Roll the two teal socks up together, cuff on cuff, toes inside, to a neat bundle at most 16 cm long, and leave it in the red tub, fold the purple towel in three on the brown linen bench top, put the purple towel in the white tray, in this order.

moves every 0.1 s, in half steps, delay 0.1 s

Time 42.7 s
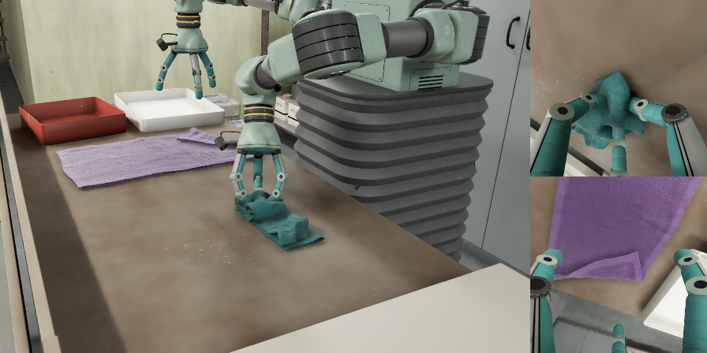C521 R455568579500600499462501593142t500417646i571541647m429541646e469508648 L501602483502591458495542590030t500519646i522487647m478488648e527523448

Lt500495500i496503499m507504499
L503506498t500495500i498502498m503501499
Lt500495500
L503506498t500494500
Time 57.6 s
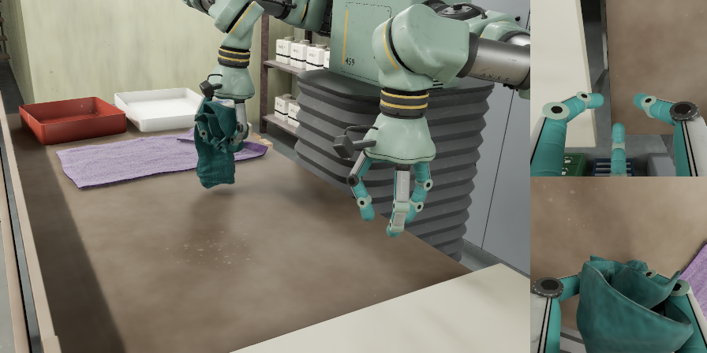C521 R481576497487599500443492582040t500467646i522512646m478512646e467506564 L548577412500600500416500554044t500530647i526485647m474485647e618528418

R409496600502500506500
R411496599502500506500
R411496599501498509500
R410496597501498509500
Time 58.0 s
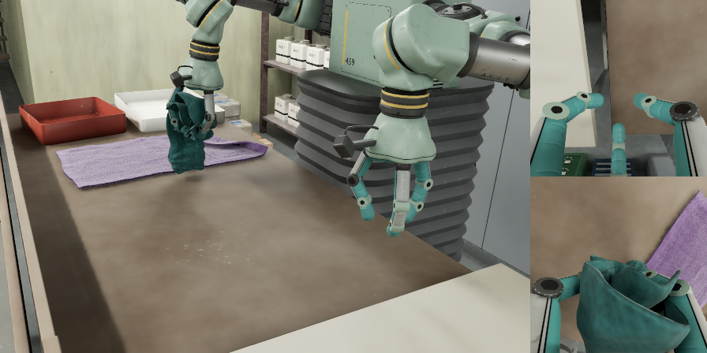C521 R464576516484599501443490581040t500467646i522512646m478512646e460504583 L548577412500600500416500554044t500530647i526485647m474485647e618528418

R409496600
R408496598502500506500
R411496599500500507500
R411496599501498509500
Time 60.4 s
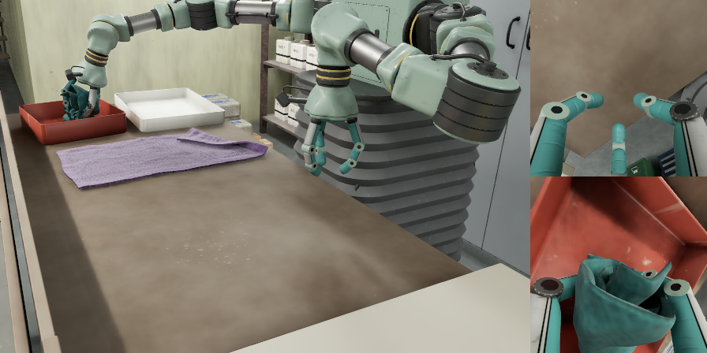C521 R371595610461592501443475578040t500467646i522512646m478512646e460525631 L533580474501600500477501597044t500530647i526485647m474485647e574537420

R503518498
R503502498
hold
hold
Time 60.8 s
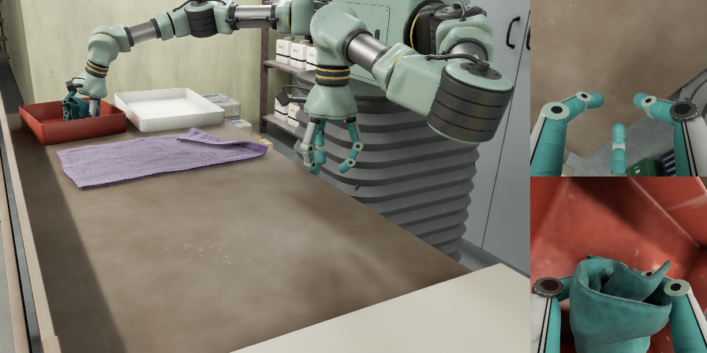C521 R371601610461592502443475578040t500467646i522512646m478512646e459529629 L533580475500600500478501598044t500530647i526485647m474485647e572537420

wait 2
R505496497 L502498499
R507494496
L503498498
hold
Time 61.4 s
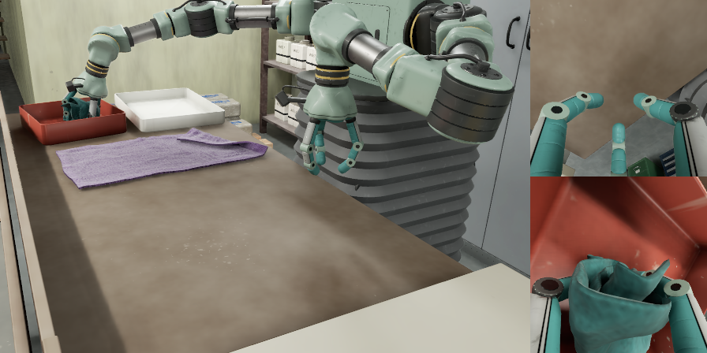C521 R371601609461592502443475578040t500467646i522512646m478512646e459529629 L533580475500600500478500598044t500530647i526485647m474485647e573537420

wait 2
Rt500498501i502501501m498501501
R504494500t500488501i513507502m487507502
Rt500475501i527516501m473516501
R504492500t500473500i531518500m469518500
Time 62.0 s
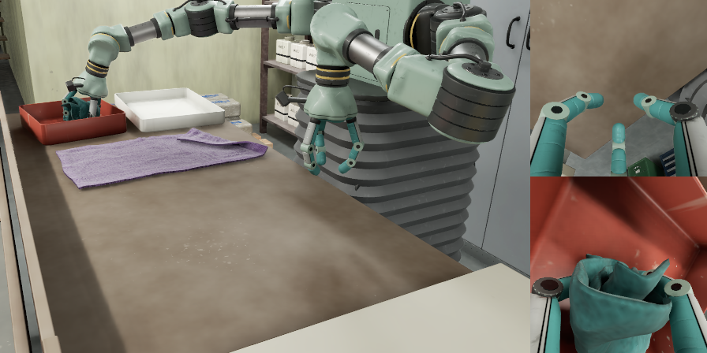C521 R371600609461592502443475578047t500464647i525514647m475514647e460529630 L533580475500600500478500598044t500530647i526485647m474485647e573537420

R506494498t500475499
Rt500480498i512507498
R506498498t500485498
Rt500489498
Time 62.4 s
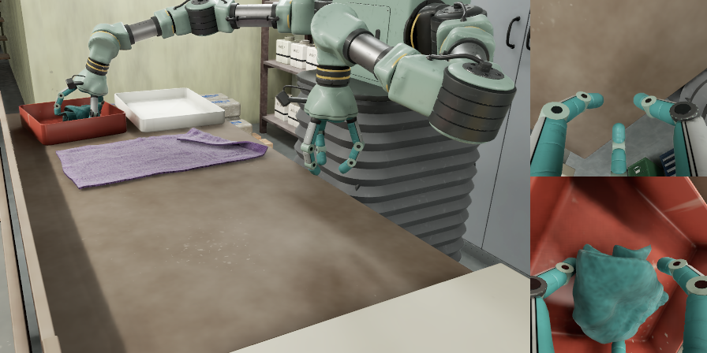C521 R371599609461592501443475579110t500436647i554531648m445531647e460528630 L533580475500600500478500598044t500530647i526485647m474485647e573537420

R504498500t500494498
R504496500
R506494501t500500499
R506490501t500502501
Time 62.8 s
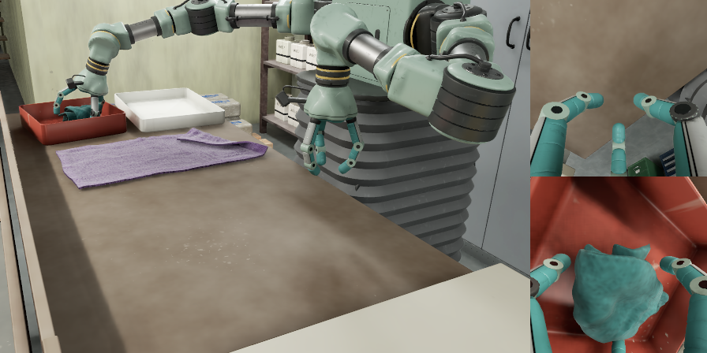C521 R371599609461592501443475579118t500428645i556532647m444532647e460528630 L533580475500600500478500598044t500530647i526485647m474485647e573537420

R507472500t500505502
R511448498t500506502
R513418499t500505501
R520396494
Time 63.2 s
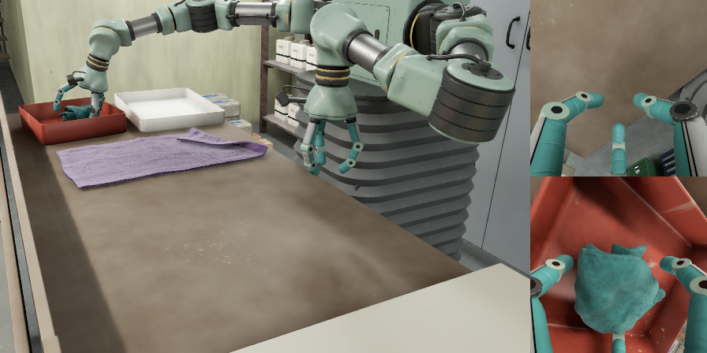C521 R372595609461592502443475578116t500432646i556532647m444532647e460525632 L533580475500600500478500598044t500530647i526485647m474485647e573537420

R540396477501498494500
R561412454503496489500
R578450432507494484500
R586482420507492481500
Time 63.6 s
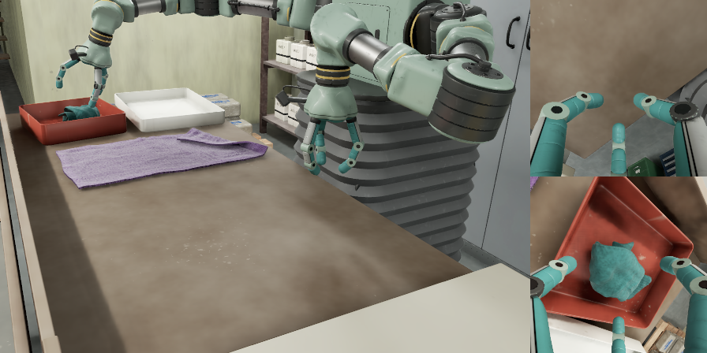C521 R378578605463593501442476578114t500434646i556532647m444532647e462514637 L533580475500600500478501598044t500530647i526485647m474485647e573537420

R594504413506492480500
R594508410506492480500
R596510411506492480500
R594510413506490480500 L503498501
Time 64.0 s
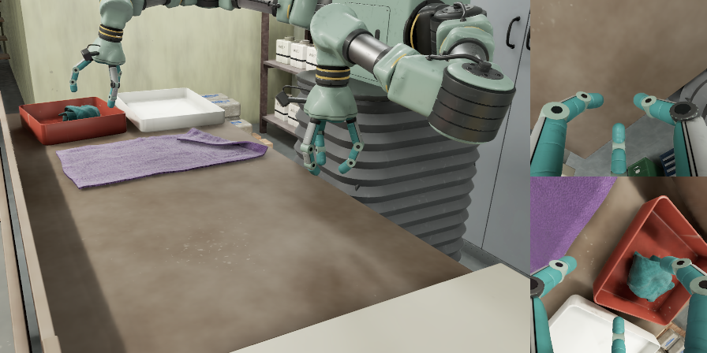C521 R395577590474597504435480574114t500434646i556532647m444532647e462509634 L533580475500600500478500598044t500530647i526485647m474485647e573537420

R594510413505490478500
R593510411505492478500
R593510411503492479500
R593510411503492479500
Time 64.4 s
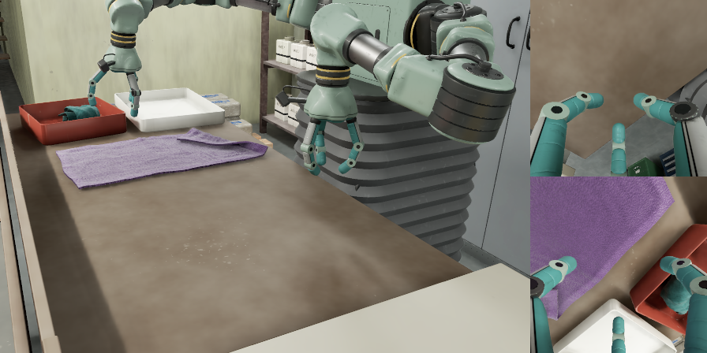C521 R412579574487599507429486569114t500434646i556532647m444532647e460507626 L533580475500600500478500598044t500530647i526485647m474485647e573537420

R594510413503490479500
R594512413503490479500
R594512413503490479500
R594510413503492479500
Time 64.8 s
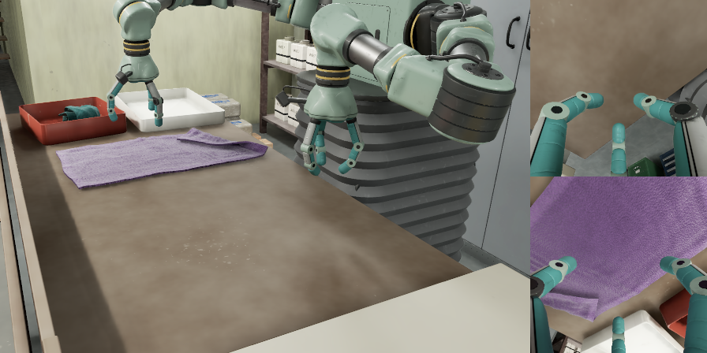C521 R430582557500600509424494564114t500434646i556532647m444532647e458507615 L533580475500600500478500598044t500530647i526485647m474485647e573537420

R594510413502492477500 L501498502
R592510414502492477500
R590512415502492480500
R587512417502492480500
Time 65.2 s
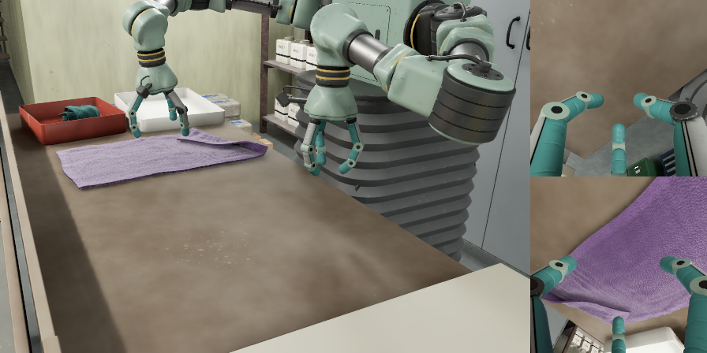C521 R447584541513598512420503560114t500434646i556532647m444532647e457509601 L533580475500600500478500598044t500530647i526485647m474485647e573537420

R581508426501492483500
R569508437499494484500
R555504451500496488500
R541504464499496491500
